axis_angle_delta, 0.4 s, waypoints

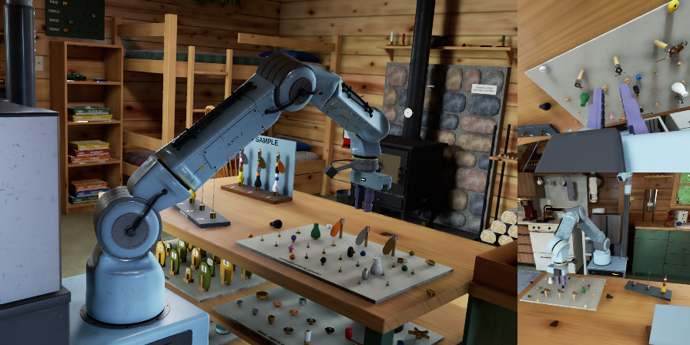R 658 -87 111, -1 0 -100, -18 -98 0, 21. Base. Camera -426 -871 432, 67 72 -19, 74 -67 6

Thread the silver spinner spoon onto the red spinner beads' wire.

position: 0.3 -1.8 -2.5; rotation: -0.52 -0.85 -0.12 0.3
base: 0.0 0.0 0.0
